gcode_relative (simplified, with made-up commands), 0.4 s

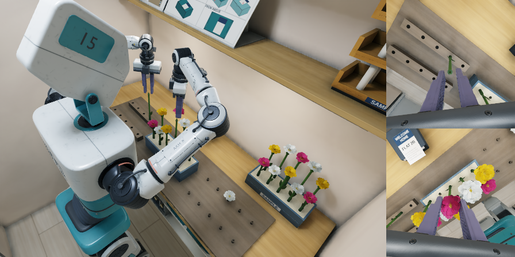R 435 -8 305, 0 0 -100, -74 -67 0, 36. L 475 280 243, 0 0 -100, 67 -74 0, 24. Base. Camera -105 -582 945, 55 49 -68, 72 -69 9

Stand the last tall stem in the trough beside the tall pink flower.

T1 G91 G1 X-3.4 Y5.1 Z-18.8 A0.2 B-0.1 C0.0 S28.8
T2 G91 G1 X-0.1 Y-0.4 Z-19.8 A0.0 B0.0 C0.0 S15.7
